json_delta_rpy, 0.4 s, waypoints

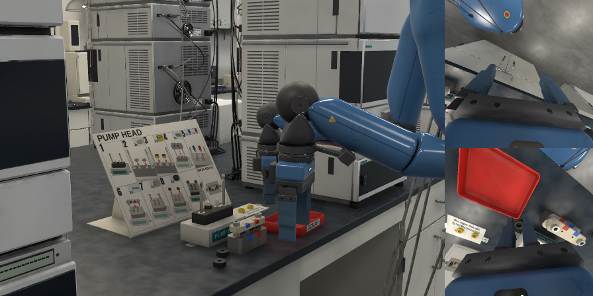R 457 -191 94, 0 1 -100, -39 92 1, 19. L 264 287 182, 0 0 -100, 0 100 0, 94. Base. Camera 16 1274 506, 36 -92 -18, -93 -37 0

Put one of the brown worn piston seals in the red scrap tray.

{"right": {"position": {"x": -45.3, "y": -68.0, "z": -27.8}, "rotation": {"roll": -0.4, "pitch": 0.1, "yaw": -33.7}, "grip": 0.00}, "left": {"position": {"x": -0.4, "y": 0.3, "z": 0.2}}, "base": {"forward": -0.1, "left": 0.5, "turn_left": 0.0}}
